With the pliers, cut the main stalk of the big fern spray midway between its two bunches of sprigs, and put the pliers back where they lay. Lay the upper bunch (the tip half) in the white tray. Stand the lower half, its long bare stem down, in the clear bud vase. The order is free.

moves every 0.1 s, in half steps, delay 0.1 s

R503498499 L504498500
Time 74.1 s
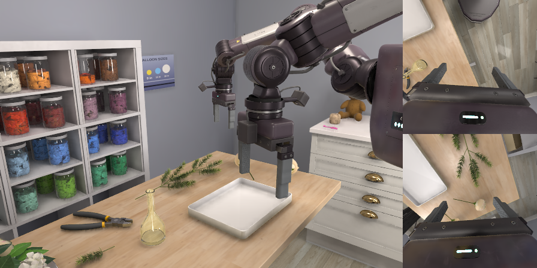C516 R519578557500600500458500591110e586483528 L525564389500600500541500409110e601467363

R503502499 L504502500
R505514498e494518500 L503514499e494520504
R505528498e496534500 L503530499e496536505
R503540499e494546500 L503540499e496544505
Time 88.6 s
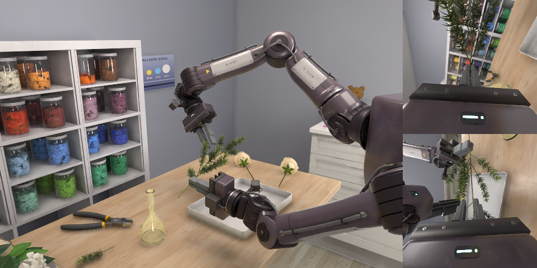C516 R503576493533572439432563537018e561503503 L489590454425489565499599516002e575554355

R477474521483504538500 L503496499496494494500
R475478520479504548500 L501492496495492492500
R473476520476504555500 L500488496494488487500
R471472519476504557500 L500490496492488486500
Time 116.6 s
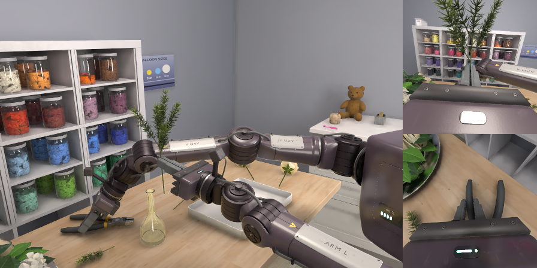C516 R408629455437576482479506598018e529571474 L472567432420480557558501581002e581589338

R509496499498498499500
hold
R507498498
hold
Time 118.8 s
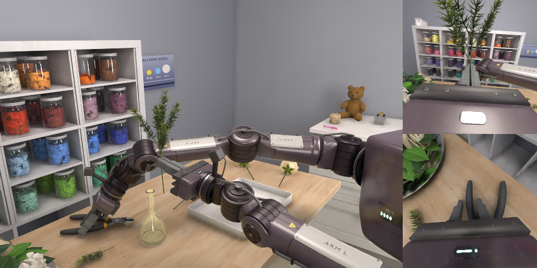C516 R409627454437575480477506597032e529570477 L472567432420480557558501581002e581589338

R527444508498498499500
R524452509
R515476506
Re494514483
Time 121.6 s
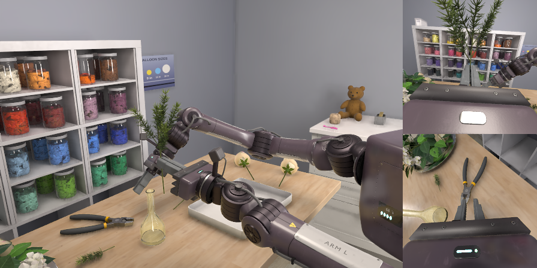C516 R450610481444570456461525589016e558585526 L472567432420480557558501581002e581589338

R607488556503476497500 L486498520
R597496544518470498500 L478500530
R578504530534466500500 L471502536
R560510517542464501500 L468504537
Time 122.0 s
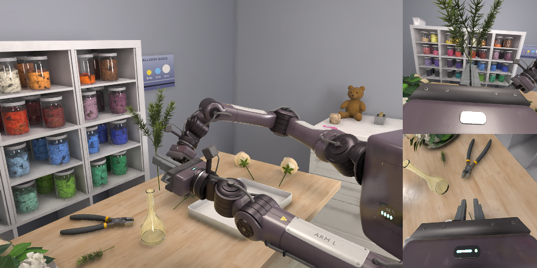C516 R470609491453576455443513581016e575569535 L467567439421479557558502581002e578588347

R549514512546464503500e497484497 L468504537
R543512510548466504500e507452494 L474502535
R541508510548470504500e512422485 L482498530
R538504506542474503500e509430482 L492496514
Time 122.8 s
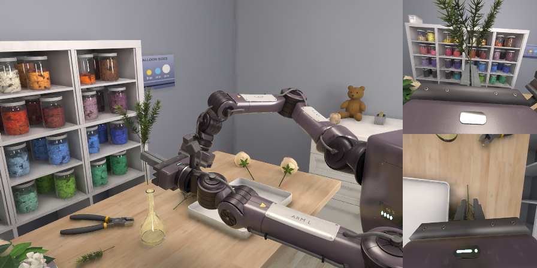C516 R483613495462591487417473549016e579551532 L459569447420480557558501581002e575587361

R506498502
R504498500500500500500
hold
hold
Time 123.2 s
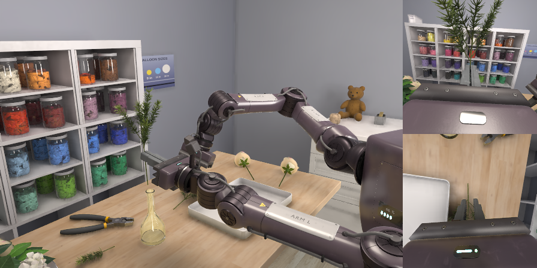C516 R483613495462592487417472548016e579551532 L459569447420480557558501581002e575587361

hold
hold
R504498500
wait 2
R503498499501502496500
R500498500504504491500
R496498499506508483500e459456461
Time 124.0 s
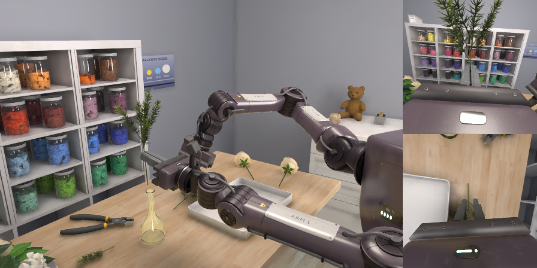C516 R483613495464593488417474549016e577549530 L459568447420480557558501581002e575587361

R493496495509512476500e449428433
R491496490512514468500e432420405
R490498487514514465500e419436389
R490512487512512468500e421468399
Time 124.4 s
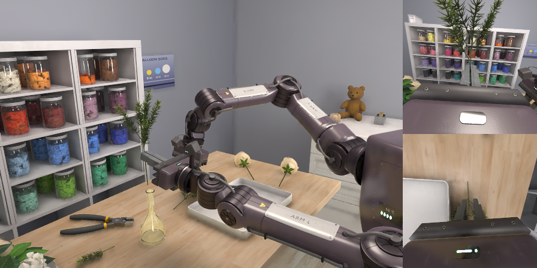C516 R481612494483599498418487555016e563534512 L459568447420480557558501581002e575587361

R493530491508510475500
R498548499503506486500
R503558503501502496500
R505552504
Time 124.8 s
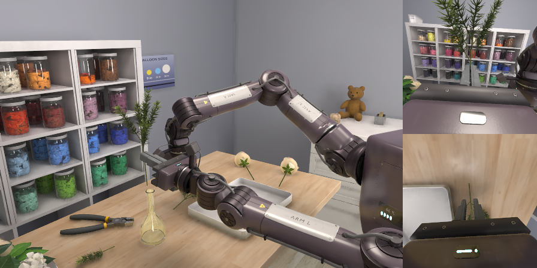C516 R478619492499600504420497560016e554534502 L459569447420480557558501582002e575587361

R504538501 L505496498
R504530500
R504524500500500500484
R503514499
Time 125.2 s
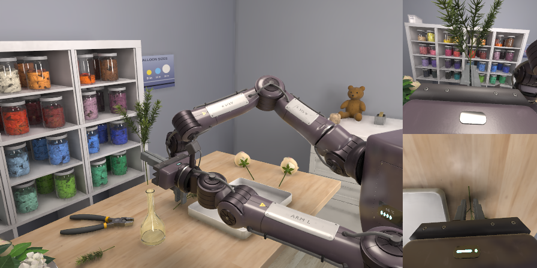C516 R479630493499600504420497560016e552539505 L459568447420480557558501581002e575587361

hold
hold
hold
hold
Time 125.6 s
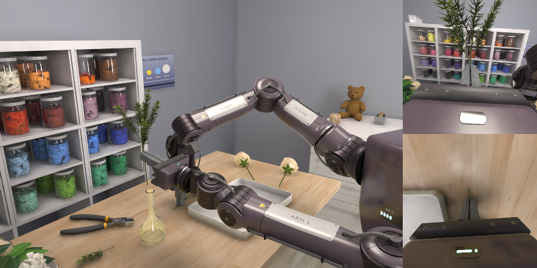C516 R479631493499600504420497560001e552539505 L459569447420480557558501581002e575587361

L504498500
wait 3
R504494500
R504482500
R504468500
R508452495502502501500
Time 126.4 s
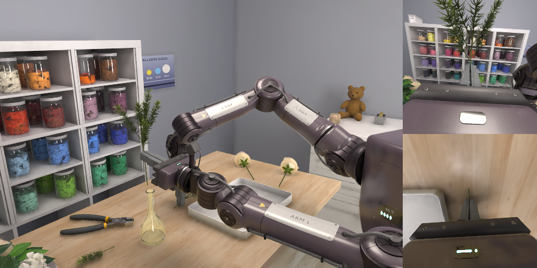C516 R479629493499600504420497560001e553538504 L459569447420480557558501581002e575587361

R517440489502504501500
R538446474500506500500
R556458460500510500500
R568468451500512500500e536474507
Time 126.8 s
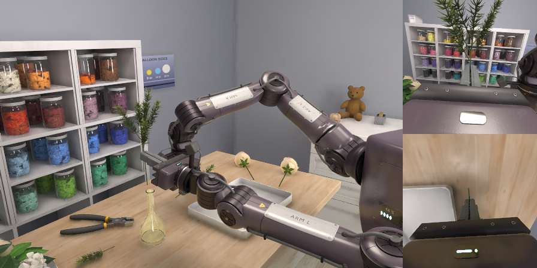C516 R484618489499600504422496563001e559533506 L459569447420480557558501581002e575587361

R576476448500514500500e536474507
R581484452501516498500e536480512
R584492460499518497500e538486517
R584504481498522499500e539496526
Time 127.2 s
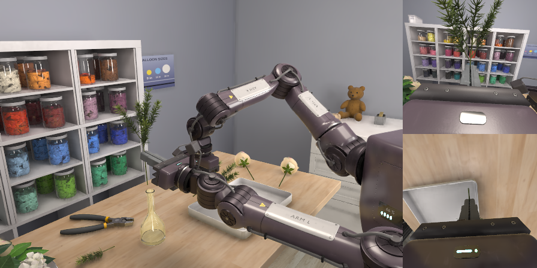C516 R500613478499600505430496571001e569528510 L459568447420480557558501581002e575587361

R577516500500524500500e540502530
R559518508500520500500e527506523
R538512508499512497500
R518506505499506497500
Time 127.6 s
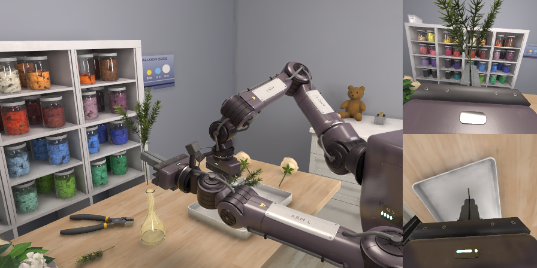C516 R515616478500600504442496581001e577529517 L459568447420480557558502581002e575587361

hold
hold
hold
hold
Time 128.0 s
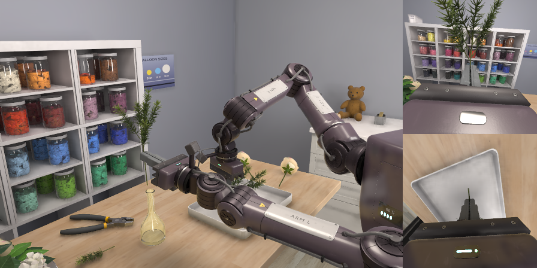C516 R516617479501600504443497582001e577530517 L459569447420480557558501581002e575587361

R504498500
hold
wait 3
R503512499
R503528499
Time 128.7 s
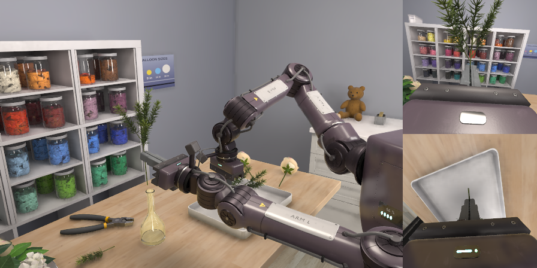C516 R516617479501600504443497582001e576530517 L459569447420480557558501581002e575587361

R504538500
R503540499
R503536499
R504530500500500500517
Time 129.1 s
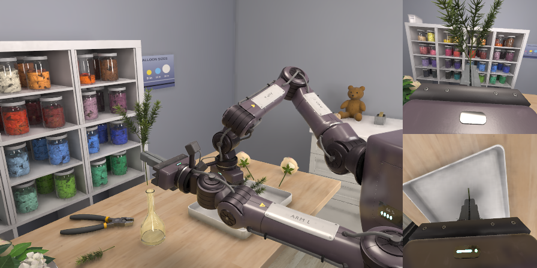C516 R516626479501600504443497582001e573534519 L459569447420480557558501581002e575587361

R504516500
hold
R503498499
hold
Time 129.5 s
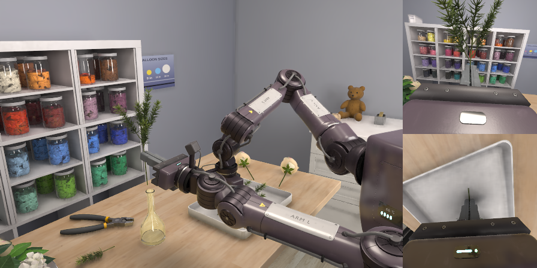C516 R516629479501600504443497582007e572535519 L459569447420480557558501581002e575587361

hold
hold
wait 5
R499498502
R499498504
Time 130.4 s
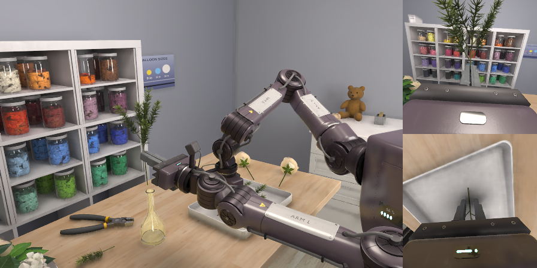C516 R516629479501600504443497582018e572535519 L459569447420480557558501581002e575587361

hold
hold
R503494499
R503480497
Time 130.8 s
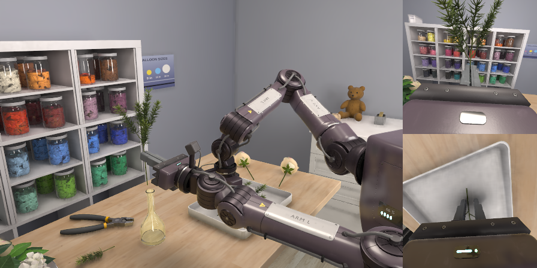C516 R515629479501600504443497582018e572535519 L459569447420480557558501581002e575587361

R503466499
R500452504501500503500
R494440510499500504500
R481434527497500507500
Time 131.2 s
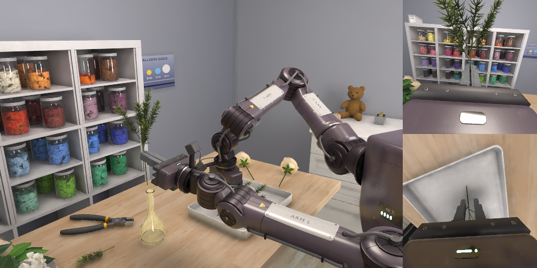C516 R515621480500600504443497582018e576531518 L459569447420480557558501581002e575587361

R470432544496500511500e532482500
R467432552496500511500
R467436552496500511500
R476452540496500509500
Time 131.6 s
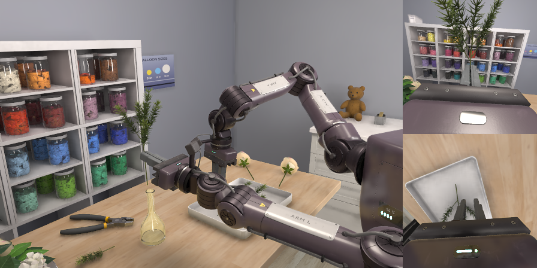C516 R508606489492600500444495582018e584528519 L459568447420480557558501581002e575587361

R484466526497500507500
R493482512
hold
R503498499
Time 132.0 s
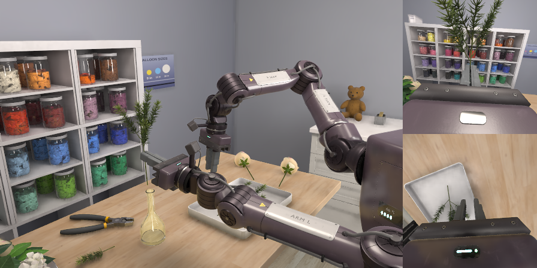C516 R504601495488599498444495583018e585528519 L459569447420480557558501581002e575587361

hold
hold
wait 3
L508504497
L511510494
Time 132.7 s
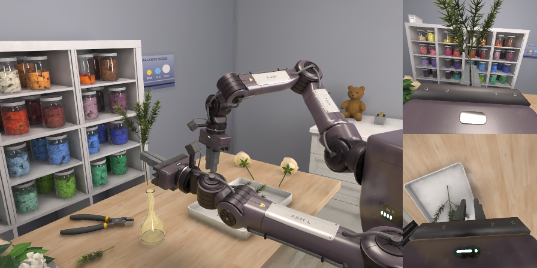C516 R504601495488599498444495583018e585528519 L459569447420480557558501581002e575587361

L509514493
L508516497
L505518498
L503514497
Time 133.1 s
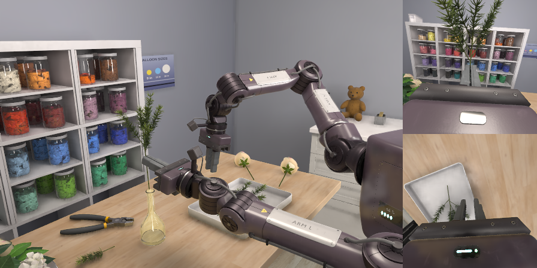C516 R504601494488599498444495583018e585528519 L460572446420480557558501581002e576589359

L503506497
hold
hold
L504498500
R504508500e494510498 L504508500e499512508
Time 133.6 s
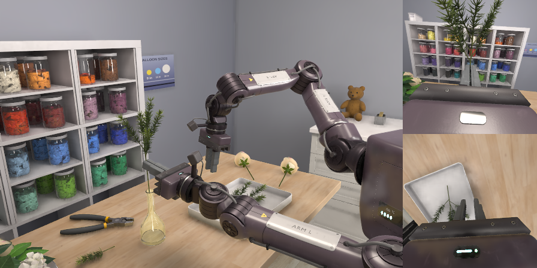C516 R504601495488599498444495583018e585528519 L460574446420480557558501581002e576590360

R503524499e494526498 L503524499e499528508
R503540499e494540498 L503538499e499540508
R503546499e494544500 L503544499e500546506
R503544499e494544500 L505544498e500544506
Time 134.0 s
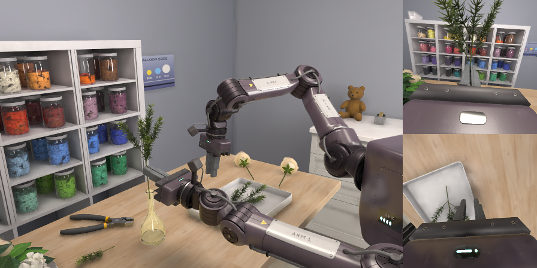C516 R504608495488599498444495583018e585535519 L460581446420480557558501581002e576598360

R504536500e494540498 L505538498e500540506
R504524500e498532495 L505524498e500530506
Le496514509
hold
